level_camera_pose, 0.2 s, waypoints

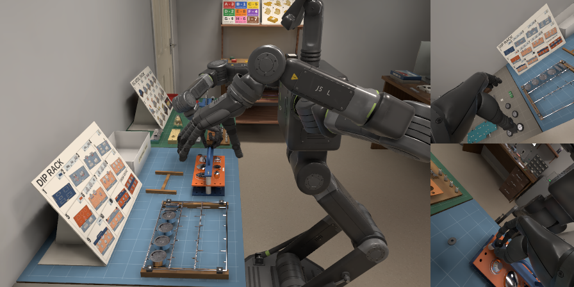R -20 580 1261, 0 100 0, 97 0 23, 18, tips 15 29 125, 26 63 125, 4 62 126, -10 42 62, -22 40 55. L -7 317 648, 0 100 0, 100 0 -4, 96, tips 15 12 123, 21 -106 124, 4 -106 125, -13 -107 122, -28 -104 102. Base. Camera 687, 0 42 91, 100 0 0
R495645565500600500597500523018t500500500i500500500m500500500r500500500l500500500 L498579412500600500600500496096t500500500i500500500m500500500r500500500l500500500 B500500500

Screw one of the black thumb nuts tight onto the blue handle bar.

R495645565500600500597500523014t492504500i505492500m508502500l500500499
